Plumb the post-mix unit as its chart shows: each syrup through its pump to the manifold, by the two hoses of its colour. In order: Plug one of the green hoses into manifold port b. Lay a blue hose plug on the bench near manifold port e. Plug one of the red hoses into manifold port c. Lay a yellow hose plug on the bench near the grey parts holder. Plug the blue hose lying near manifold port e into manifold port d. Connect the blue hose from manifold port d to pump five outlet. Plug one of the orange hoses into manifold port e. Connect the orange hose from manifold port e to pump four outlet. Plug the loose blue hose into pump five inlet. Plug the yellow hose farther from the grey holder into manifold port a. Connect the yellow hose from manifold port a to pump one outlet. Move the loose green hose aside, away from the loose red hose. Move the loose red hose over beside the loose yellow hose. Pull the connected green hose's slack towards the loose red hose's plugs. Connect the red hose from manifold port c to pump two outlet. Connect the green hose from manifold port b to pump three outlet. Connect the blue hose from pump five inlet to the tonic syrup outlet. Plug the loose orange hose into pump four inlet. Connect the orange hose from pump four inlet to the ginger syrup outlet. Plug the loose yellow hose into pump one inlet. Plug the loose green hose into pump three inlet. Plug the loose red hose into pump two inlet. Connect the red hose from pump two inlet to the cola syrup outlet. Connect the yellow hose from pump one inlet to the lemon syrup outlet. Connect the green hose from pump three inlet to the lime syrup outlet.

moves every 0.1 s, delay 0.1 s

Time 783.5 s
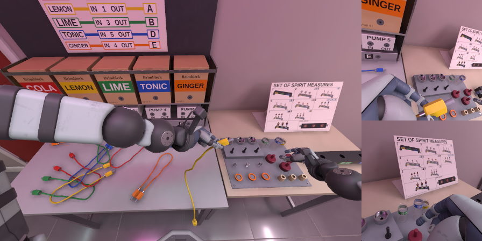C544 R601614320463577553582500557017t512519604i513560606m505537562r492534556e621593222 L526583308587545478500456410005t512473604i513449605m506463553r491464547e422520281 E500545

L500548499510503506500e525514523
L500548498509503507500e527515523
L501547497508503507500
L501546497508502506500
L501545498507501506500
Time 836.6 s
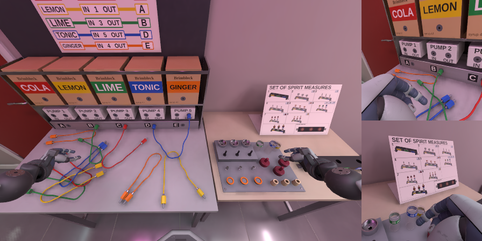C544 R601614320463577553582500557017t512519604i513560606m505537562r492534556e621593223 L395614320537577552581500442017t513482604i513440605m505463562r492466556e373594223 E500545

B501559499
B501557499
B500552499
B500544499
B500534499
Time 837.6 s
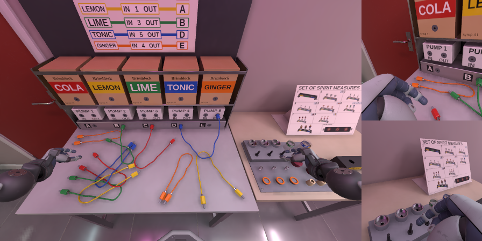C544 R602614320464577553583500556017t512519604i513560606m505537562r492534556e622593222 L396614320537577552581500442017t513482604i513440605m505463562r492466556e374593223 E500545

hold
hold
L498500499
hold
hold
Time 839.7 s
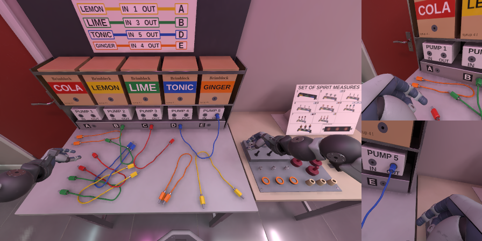C544 R569619335448585512538510592017t512519604i513560606m505537562r492534556e623568250 L396614320537577552581500442017t513482604i513440605m505463562r492466556e374593223 E500545

R441519503493473501500e479486549
R439520498494472502500e474490549
R439521492494472502500e470492547
R440522487494473503500e468496544
R441522482495473504500e464499542
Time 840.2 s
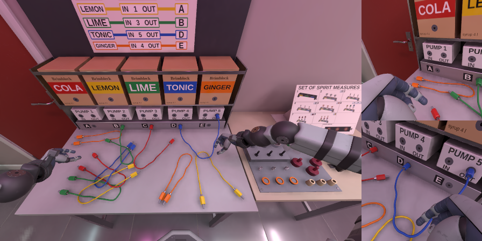C544 R540629336449583478493522597017t512519604i513560606m505537562r492534556e611561276 L396615320537577552581500442017t513482604i513440605m505463562r492466556e374593222 E500545

R444521478495474505500e463503538
R448519475495475506500e463506533
R453518473495477506500e463508529
R458516472496479506500e466510524
R463514471497481506500e467510520
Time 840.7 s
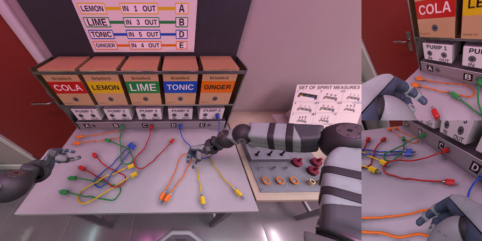C544 R507641323463575445442528577017t512519604i513560606m505537562r492534556e591562296 L396614320537577552581500442017t513482604i513440605m505463562r492466556e374593222 E500545

R469511473497483505500e470509516
R474508476497485505500e473509513
R480507479498488504500e480508509
R486505484498492504500e485507506
R492503489499495503500
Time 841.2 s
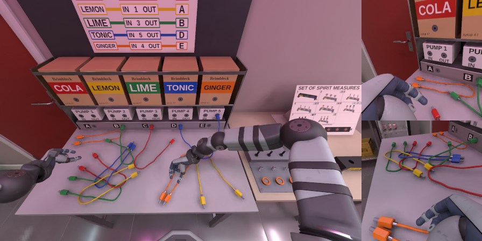C544 R492647310475569432421526555017t512519604i513560606m505537562r492534556e576567304 L396615320537577552581500442017t513482604i513440605m505463562r492466556e375594222 E500545

R497500494500497501500
hold
hold
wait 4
R502500500
hold
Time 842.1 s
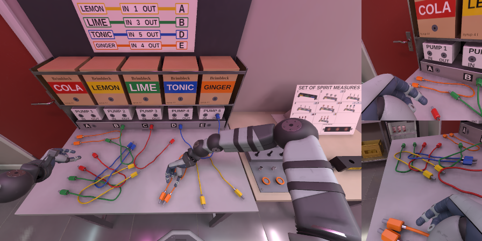C544 R489648306479568429416524549017t512519604i513560606m505537562r492534556e574568305 L396614320537577552581500442017t513482604i513440605m505463562r492466556e374593222 E500545

R501499499
hold
R500499499500500501500
R495502497502499504500
R489504495505497508500
R484507493507496512500
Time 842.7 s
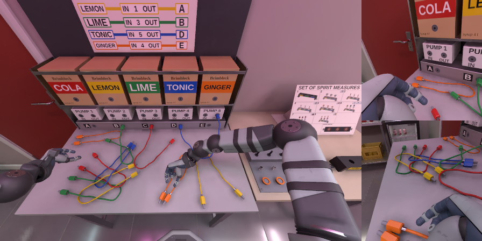C544 R487648306477568431415520548017t512519604i513560606m505537562r492534556e574569306 L396614320537577552581500442017t513482604i513440605m505463562r492466556e374593222 E500545

R481509493507496514500
R486512495505497511500
R493514497503498506500
R499515498
R501514497501500501500
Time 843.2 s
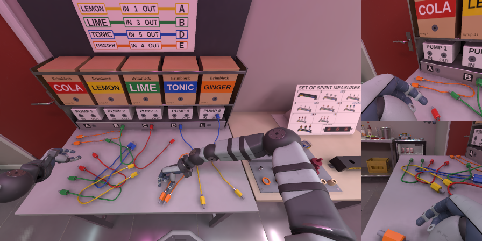C544 R479655304469570435410501544017t512519604i513560606m505537562r492534556e571579306 L396614320537577552581500442017t513482604i513440605m505463562r492466556e374593222 E500545

R505508497
R508503495500500500500t500499500i500501500
R507500494498500496500
R502499492496500492500
R496499491495500489500
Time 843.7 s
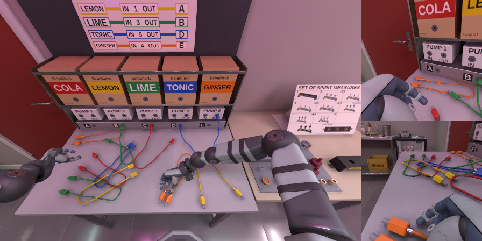C544 R481658302471570434410504544018t512519604i513561606m505537562r492534556e571580306 L396614320537577552581500442017t513482604i513440605m505463562r492466556e374593222 E500545

R494500491494500487500
R495500494495500489500
R497501495497500493500
R499502497498500496500
R501502498
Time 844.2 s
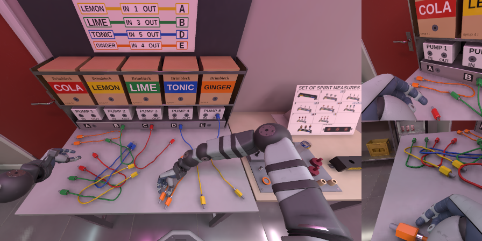C544 R479658299483568429413523543017t512518604i513558605m505537562r492534556e564576308 L396614320537577552581500442017t513482604i513440605m505463562r492466556e375593222 E500545

Ri499503500
Ri499504500
Rt501501500i499501500
Rt500504500i499497500
Rt500508500i499493501
Rt500504500i500496500
Rt501512497i501490497m500500499r500500498
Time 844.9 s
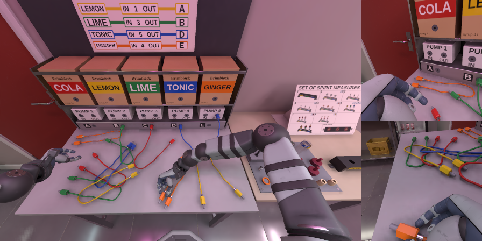C544 R479658299483567428413524543010t512523604i513554605m505537562r492534556e563575308 L396614320537577552581500442017t513482604i513440605m505463562r492466556e375593222 E500545

Rt502523491i503480491m500500497
Rt503527489i504476489r500500497
R501496499t502520493i503483494m500500497
R501492500t501513496i502490497m500500497r500500498
R500487500r500500498
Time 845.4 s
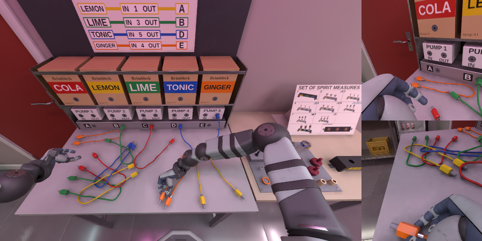C544 R479657299483567428413525543005t512526604i513552604m505537559r492534552e563575308 L396614320537577552581500442017t513482604i513440605m505463562r492466556e374593222 E500545

R500485499500500501500i502489496m500500497r500500498
R501487499r500500498
R501490499
Rt502512496i501488496m500500498r500501498
hold
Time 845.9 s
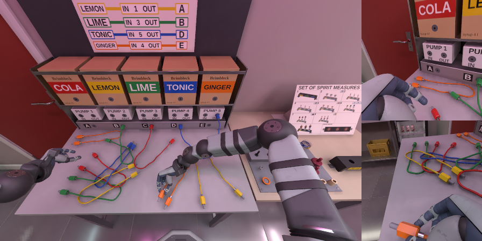C544 R479651299483567428413524543006t512527604i514552605m505537555r492534550e565571308 L396614320537577552581500442017t513482604i513440605m505463562r492466556e374593222 E500545

hold
Rm500501499r500501498
R501497499500501500500
R501488499500503500500e506495499
R502478500499505499500e511490497
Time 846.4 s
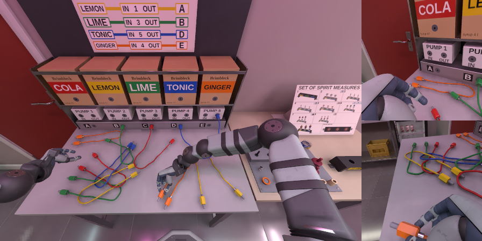C544 R479650299482567428413524544006t513526604i513552604m505538553r492536547e565571308 L396615320537577552581500442017t513482604i513440605m505463562r492466556e375593222 E500545

R503471500499507499500
R505467500498509499500
R510464504498512499500
R517468506497513498500
R523473508497514499500
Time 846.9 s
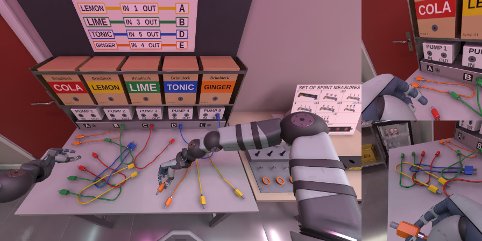C544 R482634300471565430423528557006t513526604i513552604m505538553r492536547e574562304 L396614320538577552581500442017t513482604i513440605m505463562r492466556e375593223 E500545

R527477510497516499500
R529480512496516499500
R530481513496516499500
R530482512496516499500
R530482512496516499500
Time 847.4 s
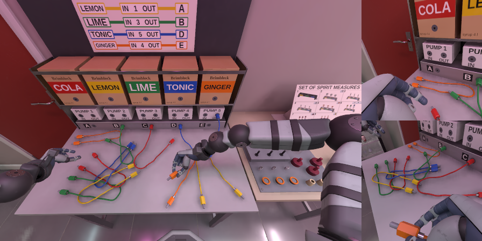C544 R496622307452561437443534575006t513526604i513552604m505538553r492536547e591554294 L396614320537577552581500442017t513482604i513440605m505463562r492466556e374593223 E500545

R530482512497516499500
R530482512497516500500e527499475
R530482512496516500500e525501475
R530482512496516500500
R530482512496516500500
